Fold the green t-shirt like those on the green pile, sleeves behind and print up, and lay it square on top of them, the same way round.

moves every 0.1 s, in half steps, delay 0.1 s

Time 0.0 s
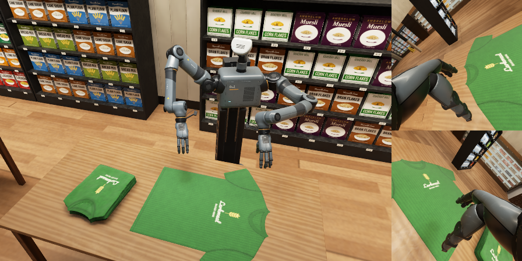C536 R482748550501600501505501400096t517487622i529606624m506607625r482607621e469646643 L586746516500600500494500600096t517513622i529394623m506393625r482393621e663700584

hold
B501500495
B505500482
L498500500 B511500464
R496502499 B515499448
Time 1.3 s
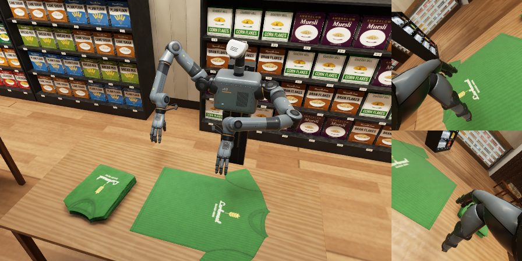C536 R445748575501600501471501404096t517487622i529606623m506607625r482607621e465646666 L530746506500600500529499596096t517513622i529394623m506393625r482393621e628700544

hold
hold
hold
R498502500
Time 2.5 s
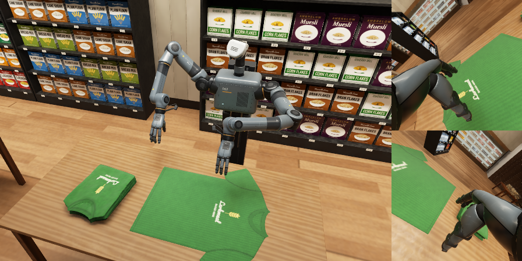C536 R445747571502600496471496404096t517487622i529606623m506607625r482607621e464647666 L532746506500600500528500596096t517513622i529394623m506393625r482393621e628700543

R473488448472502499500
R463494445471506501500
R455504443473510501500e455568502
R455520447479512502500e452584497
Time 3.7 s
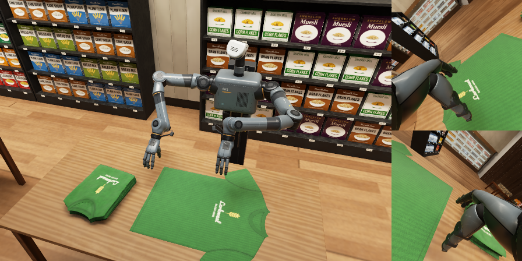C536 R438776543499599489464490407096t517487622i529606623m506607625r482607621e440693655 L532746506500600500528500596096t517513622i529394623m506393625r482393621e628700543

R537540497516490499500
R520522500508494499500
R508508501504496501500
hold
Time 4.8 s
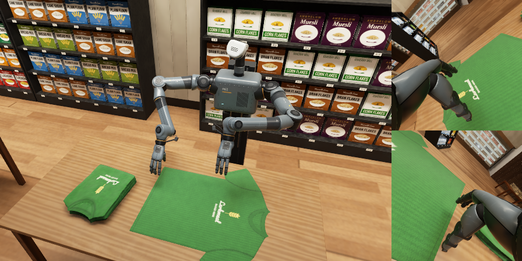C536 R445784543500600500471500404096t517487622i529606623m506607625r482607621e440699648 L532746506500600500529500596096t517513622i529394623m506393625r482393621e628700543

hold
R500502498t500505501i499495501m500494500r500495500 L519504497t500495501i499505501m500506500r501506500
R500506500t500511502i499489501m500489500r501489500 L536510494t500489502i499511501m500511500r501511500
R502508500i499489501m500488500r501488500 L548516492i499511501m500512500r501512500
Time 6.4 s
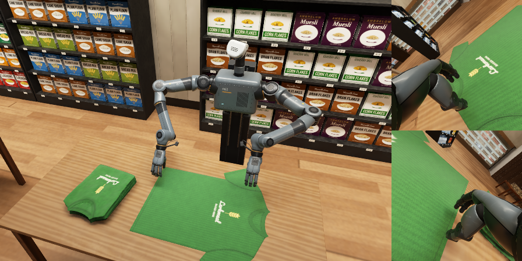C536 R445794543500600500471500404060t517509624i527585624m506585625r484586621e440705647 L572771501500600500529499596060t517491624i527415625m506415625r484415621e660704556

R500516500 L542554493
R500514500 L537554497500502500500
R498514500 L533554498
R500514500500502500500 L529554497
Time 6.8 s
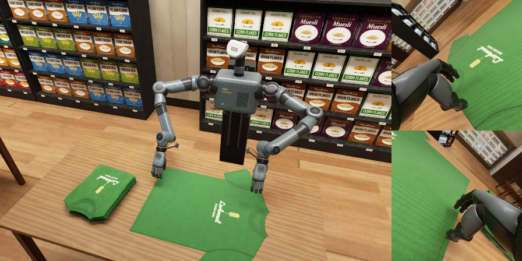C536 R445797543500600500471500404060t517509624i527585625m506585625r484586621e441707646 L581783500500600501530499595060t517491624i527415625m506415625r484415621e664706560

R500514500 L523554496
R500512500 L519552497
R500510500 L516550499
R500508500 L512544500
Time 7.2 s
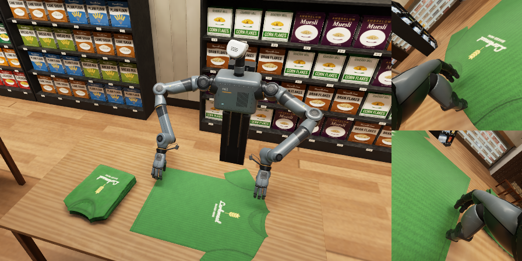C536 R445800543500600500470500405060t517509624i527585625m506585625r484586621e441709645 L586795499500600501530499595060t517491624i527415625m506415625r484415621e665710562

R500508500 L510538500
L506520499
hold
hold
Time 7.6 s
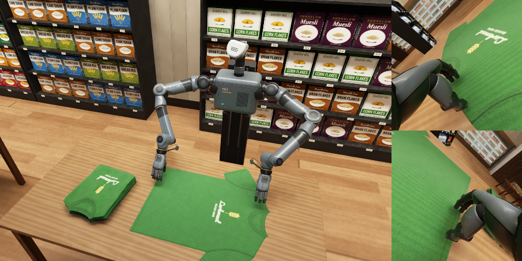C536 R445801543500600500470500405060t517509624i527585625m506585625r484586621e441711645 L588801499500600501530499595060t517491624i527415625m506415625r484415621e665713562

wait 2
R500506500 L500506500
R500512500 L500512500
R500516500 L500516500
R500516500 L500516500
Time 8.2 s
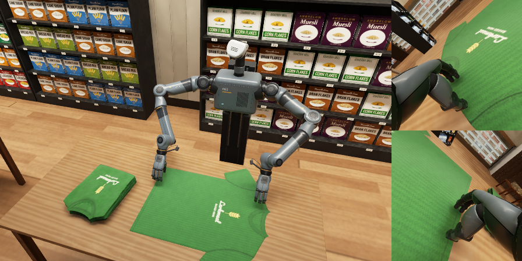C536 R445803543500600500470500405060t517509624i527585625m506585625r484586621e441712645 L588803499500600500530499595060t517491624i527415625m506415625r484415621e664714562

R500518500 L500518500
R500518500 L500518500
R500516502 L500516500
R500512502 L500512500
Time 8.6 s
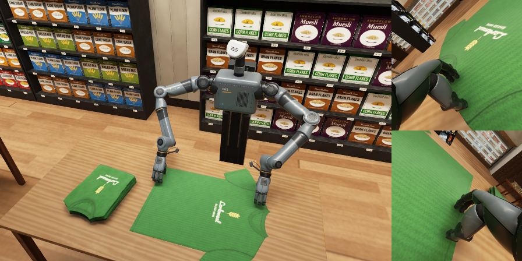C536 R445807543500600500470500405060t517509624i527585625m506585625r484586621e442714644 L588807499500600501530499595060t517491624i527415625m506415625r484415621e663716562

R500508500 L500508500
hold
hold
hold
R500504500 L500502500
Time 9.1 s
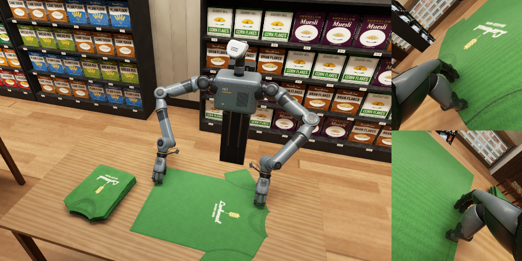C536 R445808543500600500470500405060t517508624i527585625m506585625r484586621e442716644 L588808499500600500530499595060t517491624i527415625m506415625r484415621e663717562

R500506500 L500506500
R500506498 L502506500
L502504500500498500500
Rm500501500
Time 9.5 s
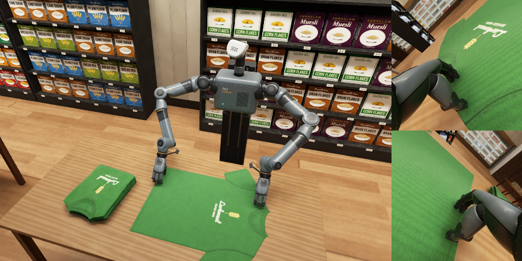C536 R445809543500600500470500405060t517508624i527585625m506584624r484586621e443716644 L588809499500600500530500596060t517491624i527415625m506415625r484415621e662717562

L500504500500500500500
Rt500503500i500497500m500498500r500497500 Lt500498500i500503500m500503500r500503500
Rt500505500i500495500m500495500r500495500 Lt500496500i500505500m500505500r500505500
L500506500
Ri500495500m500495500r500495500 Lt500496500i500505500m500505500r500505500
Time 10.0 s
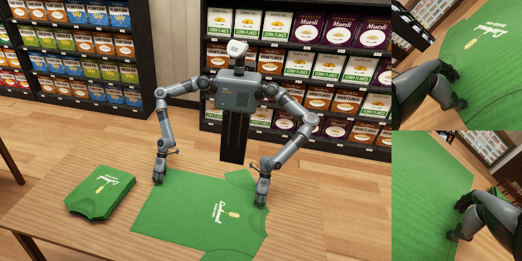C536 R445809543500600500470500405057t516509624i527582625m506582624r484582621e443716644 L588809499500600500529500596056t517490624i527418625m506418625r484418621e663717562

Rt500505500i500495500m500495500r500495500 Lt500496500i500505500m500505500r500505500
Ri500495500m500495500r500495500 Lt500496500i500505500m500505500r500505500
R500506502t500505500i500495500m500495500r500495500 Lt500496500i500505500m500505500r500505500
Rt501505500i500495500m500495500r500495500 Lt500495500i500505500m500505500r500505500
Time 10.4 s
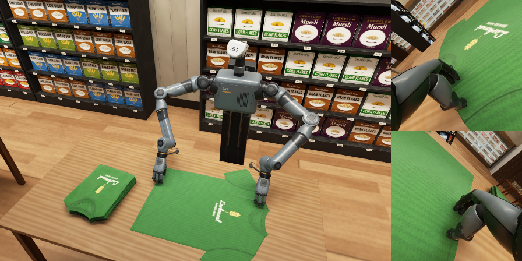C536 R445808542500600500470500405049t516511624i526577625m506576624r485577621e443716644 L588809499500600500529500596049t517488624i526423625m506423624r485424621e663717562

Rt501505500i500495500m500495500r500495500 Li500505500m500505500r500505500
Rt501505500i500495500m500495500r500495500 Lt500495500i500505500m500505500r500505500
Rt500505500i500495500m500495500r500495500 L500506500t500495500i500505500m500505500r500505500
Rt500506500i500495500m500495500r500495500 Lt500494500i500505500m500505500r500505500
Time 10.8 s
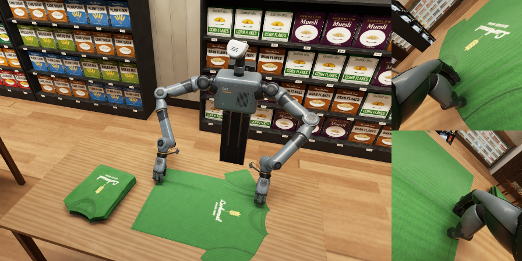C536 R446808543500600500470500405040t517515624i526572625m506571624r485570621e443716644 L588809499500600500529500596040t517485624i526428625m506429625r485430621e663717562

Rt500506500i500495500m500495500r500495500 Lt500494500i499505500m500505500r500505500
R498506502500500500500t500506500i500495500m500495500r500495500 Lt500494500i499506500m500505500r500505500
Rt500506500i499495500m500495500r500495500 Lt500494500i499506500m500505500r500505500
Rt500506500i499494500m500495500r500494500 Lt500493500i499506500m500505500r500505500
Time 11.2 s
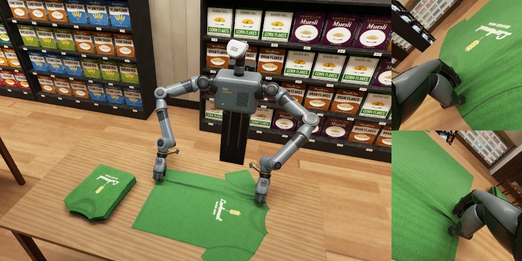C536 R446808543500600500470500405030t516519624i525567625m506565625r486564621e443716644 L588809499500600500529500596030t517480624i525433625m506434625r486436621e662717562

Rt500507500i499494500m500495500r500494500 Lt500493500i499506500m500505500r500505500
Rt500507500i499494500m500495500r501494500 Lt500492500i499507500m500505500r500505500
Rt500508500i499494500m500495500r501494500 Lt500492499i499507499m500505499r500505500
Rt501508500i499493500m500494500r501494500 Lt500492499i499508499m500506500r500505500
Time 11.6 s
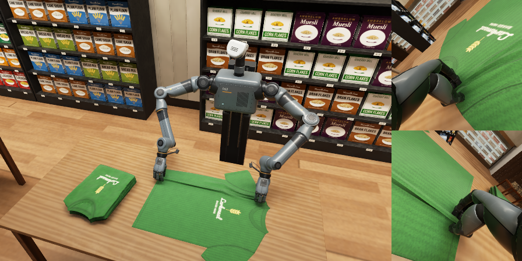C536 R445808543500600500470500405019t516525624i525561625m506560625r487557621e443716644 L588809499500600500529500596018t517474624i525440626m506440625r486442621e662717562

Rt501508499i499493499m500494499r501494500 Lt500493499i499508499m500505500r500506500
Rt501508499i499492499m500494499r501494500 Lt500494500m500505500r501506500
Rt500508500i499492499m500494500r500495499 Lt500494500i499507499m500506500r501506500
R500508500t500507500 L504506501t500494500i499507499m500506500
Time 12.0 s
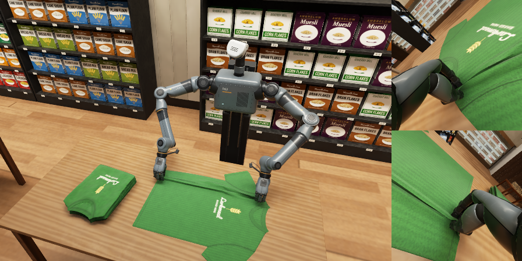C536 R445808543500600500470500405006t517531624i524554625m506553624r487550622e443716644 L587809499500600500529500596006t517468624i524446625m506446625r487449621e662717562

Ri499494499m500495500 Lt500498499m500506499r500503499
Rt502518494i499489496m500495497 Lt501488497i499507498m500504498
Rt504533486i498481491m500490494 Lt503472490i499515494m500508496
Rt506544477i498475487m500487492 Lt505459481i498522489m500511493
Lt506457478i498524488m500512493
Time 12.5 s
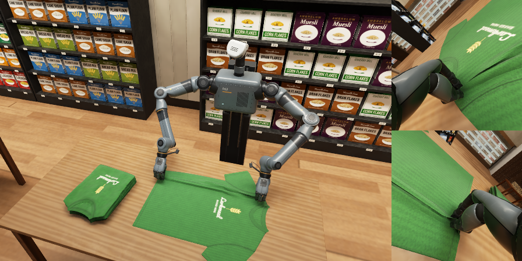C536 R446808543500600500470500405000t516534624i524550625m506550625r487548621e443716644 L588809499500600500529500596002t516467624i524449625m506449625r487452621e663717562

Lt506457478i498525487m500513493
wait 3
R496498497 L501498496
R494486497 L499486494
R495476493m500486493 L497476491
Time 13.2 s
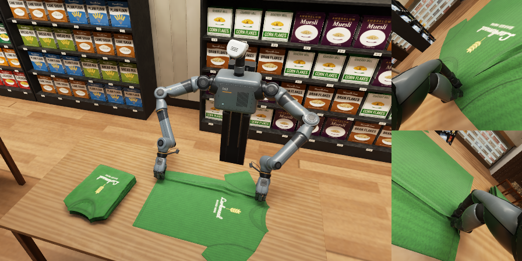C536 R446808543500600500470500405000t516536624i524549625m506550625r487548621e442716644 L588808499500600500529500596001t516466624i524448625m506449625r487451621e663717562

R496468491e495474493 L498468489
R496464491 L498462487
R494462487 L496462487
R493464484 L497462483
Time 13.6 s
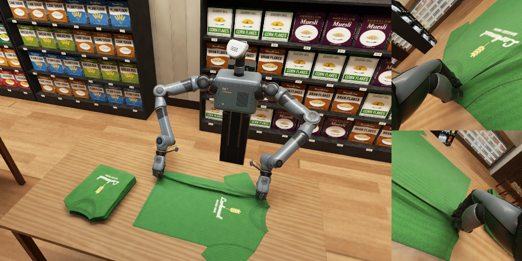C536 R444802541500600500470500405000t515537624i524549625m506550625r487548621e441711643 L587802497500600500529500596001t516466624i524448625m506449625r487451621e663714561

R491464482 L495462481
R491464480 L496464479
R494464479 L494464479
R491468480 L496468479
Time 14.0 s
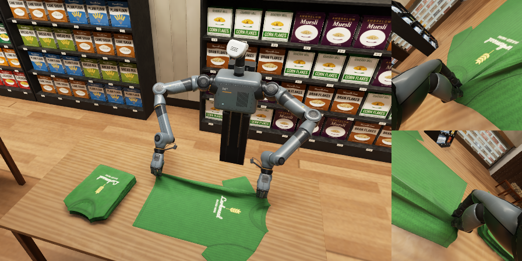C536 R443794537500600500470500405000t515537624i524549625m506550625r487548621e441707642 L586794493500600500529500596001t516466624i524448625m506449625r487451621e663710560

R491472480 L496472479
R493476482 L495478481
R495482485 L495482485
R497488491 L497488491
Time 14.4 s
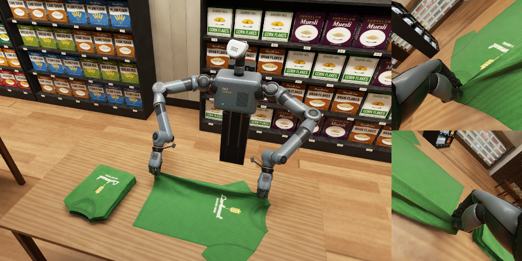C536 R441788532500600500470500405000t515537624i524549625m506550625r487548621e441705639 L585788488500600500529500596001t516466624i524448625m506449625r487451621e662709559

hold
hold
R500500500
hold
hold
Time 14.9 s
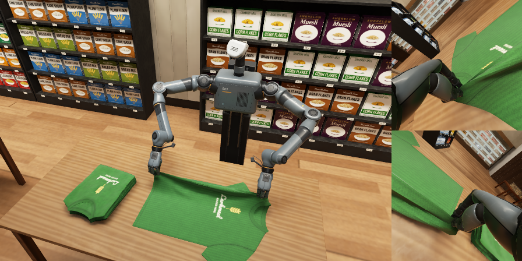C536 R441786531500600500470500405000t515537624i524549625m506550625r487548621e441704638 L585786487500600500529500596001t516466624i524448625m506449625r487451621e661708558

hold
hold
R500500502 L500500500
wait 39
R497490495 L499490496
R496482489 L496482489
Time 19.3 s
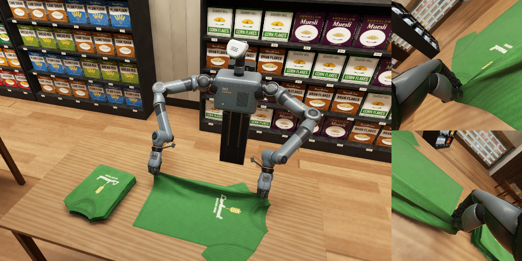C536 R441786531500600500470500405000t515537624i524549625m506550625r487548621e441704638 L585786487500600500529500596001t516466624i524448625m506449625r487451621e661708558

R495476485 L495476485
R493472482 L495474483
R493468481 L495468481
R494466479 L494466479
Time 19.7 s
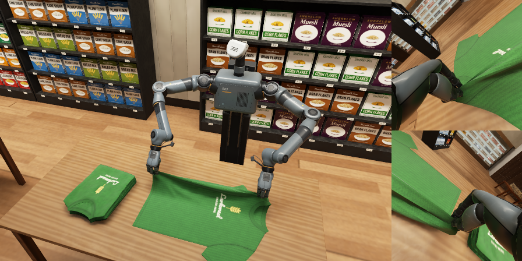C536 R440781527500600500470500405000t515537624i524549625m506550625r487548621e441703637 L584781483500600500529500596001t516466624i524448625m506449625r487451621e660707557

R492464478 L494464477
R492460476 L492462476
R490458476e502482480 L492460474
R490458474 L490458474
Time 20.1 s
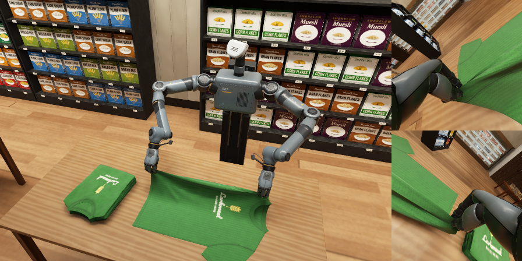C536 R438773522500600500470500404000t515537624i524549625m506550625r487548621e441701634 L582773478500600500529500596000t516466624i524448625m506449625r487451621e658705555

R490456474 L492458474
R490456474 L493454472
R491456472 L493456472
R491456472 L491456472
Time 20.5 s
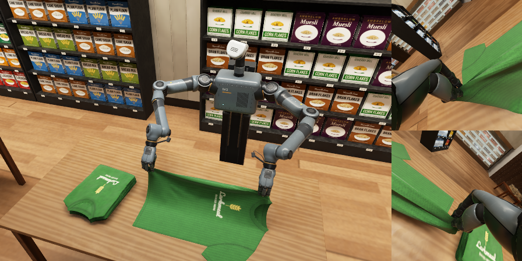C536 R436763516500600500470500404000t515537624i524549625m506550625r487548621e442698629 L580763472500600500529500596000t516466624i524448625m506449625r487451621e655703553

R490456474 L491456472
R492456474 L492458474
R492458476 L492460476
R492460476 L494460477
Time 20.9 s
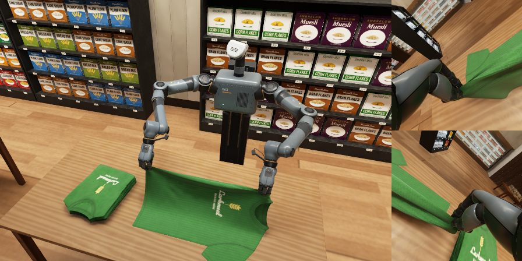C536 R434754510500600500471500404000t515537624i524549625m506550625r487548621e444696624 L578754466500600500529500596000t516466624i524448625m506449625r487451621e650701550

R492464476 L492462476
R492466478 L494466479
R493468481 L495468481
R493470482 L495472483
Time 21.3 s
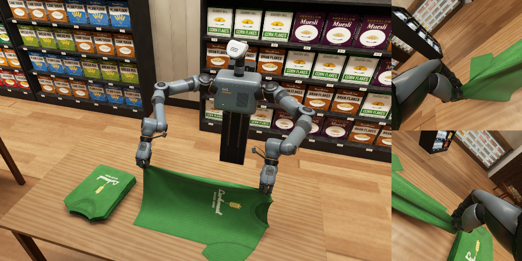C536 R433746505500600500471500404000t515537624i524549625m506550625r487548621e446695619 L577746461500600500529500596000t516466624i524448625m506449625r487451621e646699548

R494474487 L495474485
R496478489 L496478487
R499488494 L497486493
Re500494500
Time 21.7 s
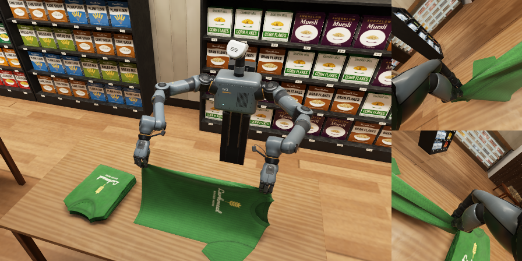C536 R432741502500600500471500404000t515537624i524549625m506550625r487548621e447694615 L576741457500600500529500596000t516466624i524448625m506449625r487451621e642697547

hold
hold
hold
hold
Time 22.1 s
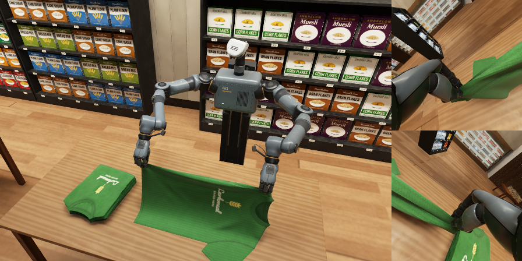C536 R432741502500600500471500404000t515537624i524549625m506550625r487548621e447693615 L576741457500600500529500596000t516466624i524448625m506449625r487451621e642696547

hold
hold
hold
hold
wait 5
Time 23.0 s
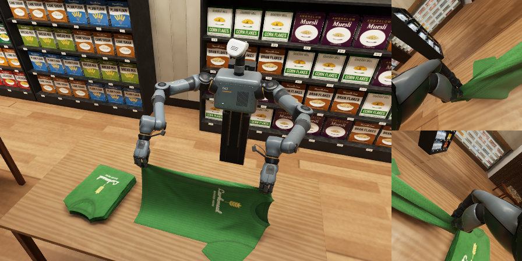C536 R432741502500600500471500404000t515537624i524549625m506550625r487548621e447693615 L576741457500600500529500596000t516466624i524448625m506449625r487451621e642696547

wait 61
R501504506498500500500 L503506507
R504512513 L506512513498502500500
R505516519 L507516518498502502500
R505516519498500502500 L507516519498500502500
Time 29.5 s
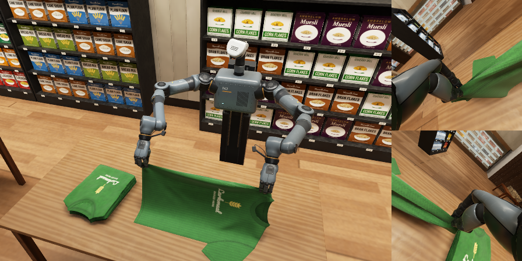C536 R432743503500600499471499404000t515537624i524549625m506550625r487548621e447693617 L576743459500600499530501596000t516466624i524448625m506449625r487451621e644696547

R507518519 L509518520
R507518519498500500500 L507518519498500500500t506458478
R506522523498500500500 L508522522498500502500
R508522524496500501500 L508524524498500502500
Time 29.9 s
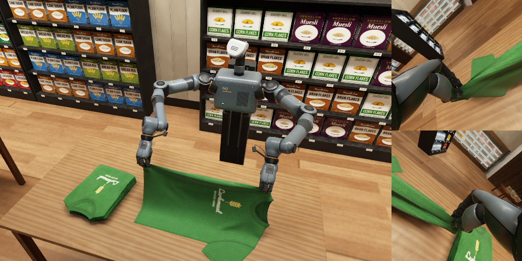C536 R434747508500600497470497405000t515537624i524549625m506550625r487548621e445694622 L577747463499600497529503596000t516465624i524448625m506449625r487451621e648697549

R508524526 L510522526496500499500
R508524526498500502500 L510524526m500514492
R510526526498500502500 L510526526498500502500
R509530528498500500500 L509530528498500502500
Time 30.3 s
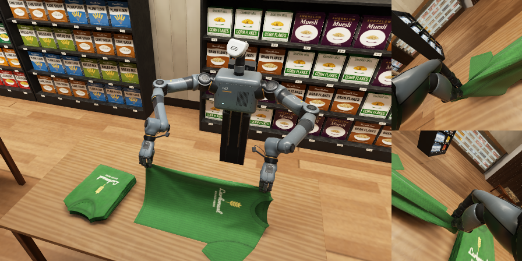C536 R435753513498600495470495405000t515537624i524549625m506550626r487548621e443695628 L579753469499600495529505595000t517465624i524448625m506449625r487451621e654698552

R509528530496500499500 L511528528496500501500
R509528530496500501500 L509530530
R510532532496500501500 L511530530498500502500
R508532532496500501500m500486492 L511532530496500501500
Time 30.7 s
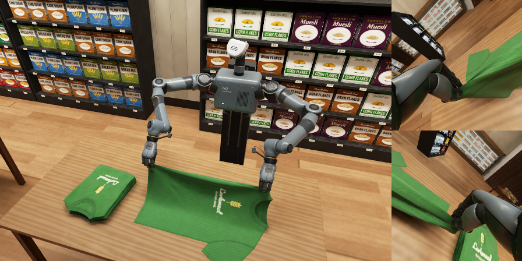C536 R437759519498600492470492405000t515537624i524549625m506550626r487548621e441696635 L581760475498600493529508595000t517465624i524448625m506449625r487451621e659699555

R510534532 L510532532496500501500
R510534532498500502500 L510534532496500501500
R510534532496498501500 L513534531
R510534532496498501500 L510534532498500502500
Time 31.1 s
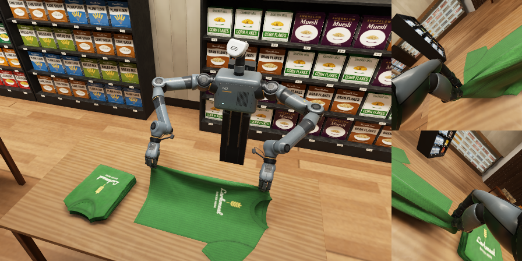C536 R440767526497599489470489405000t515537624i524549625m506550625r487548621e440697641 L583767482497599489529511595000t517465624i524448625m506449625r487451621e663700559

R510536532496500501500 L512534535496500501500
R510536532496500501500 L510534532496500501500
R508536534494500501500 L510536532494500501500
R508536532494500501500e501510527 L510536532494500501500
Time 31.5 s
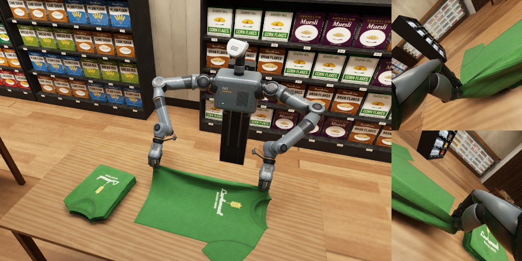C536 R442774533496599486471485406000t515537624i524549625m506550625r487548621e440699647 L585775489495599486529515595000t517465624i524448625m506449625r487451621e667701562

R510538532493500503500e502512525 L510538532493500503500
R511538530493500503500 L511538530493500503500
R511540530494500501500 L511536530494500501500
R509538530494500501500 L511536528494500501500
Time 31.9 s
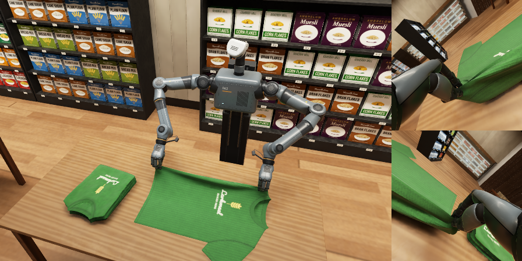C536 R444783540494598481471480407000t515537624i524549625m506550625r487548621e440703653 L587783496494598481529520594000t517465624i524448625m506449625r487451621e670704566

R508538532493500503500 L511536528494500501500
R509534530493500503500 L509534528494500501500i498527486
R506526521496500501500 L508526522494500501500
R503518515 L505518517496500501500
